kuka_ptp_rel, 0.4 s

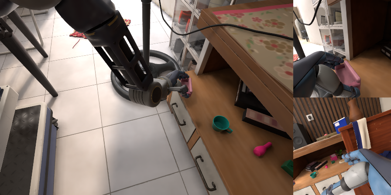R joints 92 48 30 137 93 60 -109, 526 -324 450, 56 77 -29, 82 -55 13, 81, tips 13 -10 103, 18 89 104, 3 90 105, -11 90 102. L joints -2 65 9 93 49 -52 27, 867 129 292, 70 -13 -70, -33 -93 -16, 69, tips 12 0 104, 18 -81 106, 3 -82 105, -10 -82 102. Torso joints 20. Camera 621 -202 748, 16 57 -81, 96 -27 0

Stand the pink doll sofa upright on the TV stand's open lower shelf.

L: PTP_REL {A1 -1.06, A2 8.52, A3 -0.83, A4 -19.01, A5 6.94, A6 6.73, A7 -10.76}
L: GRIP(54.3)
